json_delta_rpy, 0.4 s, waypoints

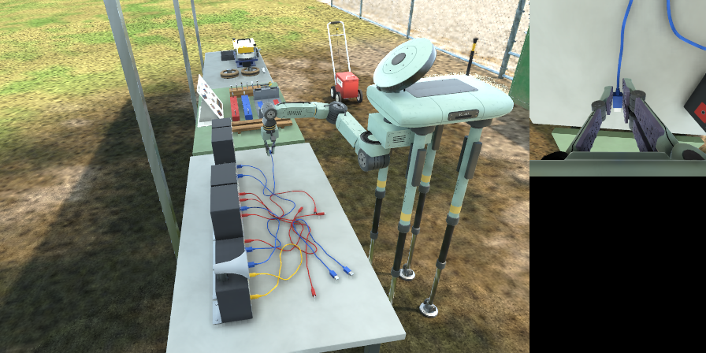R 657 -348 902, 1 -15 -99, 99 10 0, 15. Base. Camera 831 1345 1808, -7 -85 -53, -99 12 -7

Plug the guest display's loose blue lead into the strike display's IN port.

{"arm": {"position": {"x": 37.0, "y": -0.4, "z": 12.5}, "rotation": {"roll": -0.4, "pitch": -0.4, "yaw": 28.6}, "grip": 0.00}}
